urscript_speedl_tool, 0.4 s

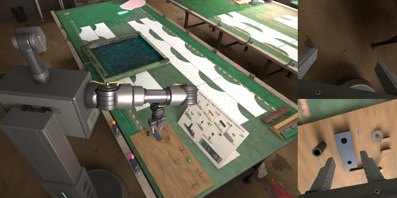R 46 1134 860, 0 100 0, 89 0 46, 48. L -811 1066 1111, 25 85 47, 97 -20 -14, 110. Base. Camera 1960, 0 70 71, 100 1 0

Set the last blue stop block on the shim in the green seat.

speedl(in_tool([-0.002, -0.002, 0.084, 0.00, 0.00, 0.00]), a=5) # right
rq_move(143) # right
speedl(in_tool([0.000, 0.000, 0.000, 0.00, 0.00, 0.00]), a=5) # left
rq_move(0) # left
set_base([0.000, 0.000, 0.000])
